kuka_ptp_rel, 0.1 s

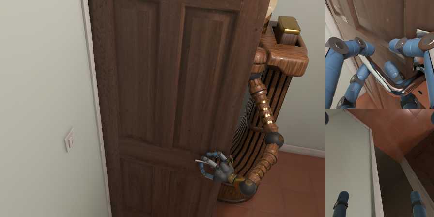R joints -30 116 81 74 68 111 46, 720 -320 1379, -6 9 -99, 9 99 9, 195, tips 0 -110 179, 109 0 179, 0 109 179, -109 0 179. L joints -54 -53 107 71 134 -98 36, 292 771 1025, 80 -60 -11, -43 -68 59, 47, tips 0 34 177, 25 0 177, 2 -33 177, -24 0 177. Torso joints 356. Camera 372 1924 2239, 13 -78 -61, -98 -19 5

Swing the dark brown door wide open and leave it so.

R: PTP_REL {A1 -0.04, A2 0.02, A3 -0.03, A4 0.05, A5 -0.02, A6 0.00, A7 -0.02}
L: GRIP(0.0)
L: SET_thumb({thumb_x 0.0, thumb_y -4.3, thumb_z -2.6})
L: SET_index({index_x -5.3, index_y 0.0, index_z -4.0})
L: SET_middle({middle_x 0.0, middle_y 6.0, middle_z -4.2})
L: SET_ring({ring_x 5.1, ring_y 0.0, ring_z -4.0})
